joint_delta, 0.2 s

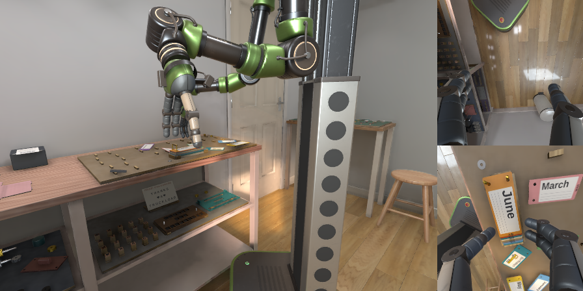R joints 4 2 85 31 -111 53, 436 -191 106, 3 -1 -100, 62 -78 2, 49, tips 0 -34 145, 12 33 146, -12 32 147. L joints 22 -12 116 -42 -110 -89, 321 392 213, 0 0 -100, -58 82 0, 126, tips 0 75 145, 12 -74 147, -12 -74 147. Torso joints 839. Base. Camera 205 859 295, 8 -97 -22, -100 -7 -3

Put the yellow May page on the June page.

R589428583488491479501t500500500i500499500m500500500 L500501498500500500500 B500500500
